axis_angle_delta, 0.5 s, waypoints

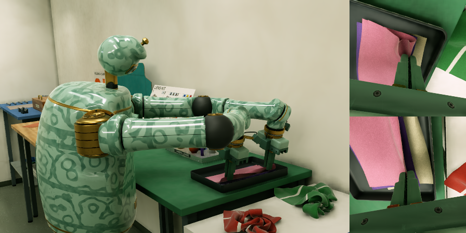R 477 41 890, -12 21 -97, 51 -82 -24, 2. L 629 130 890, -12 21 -97, 53 -82 -24, 2. Base. Camera 321 -1278 1336, -1 98 -17, 100 0 -5

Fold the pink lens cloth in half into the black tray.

right position: 0.1 -0.3 -0.4; gripper: 2.3
left position: 0.2 -0.4 -0.4; gripper: 2.2
base: 0.0 0.0 0.0
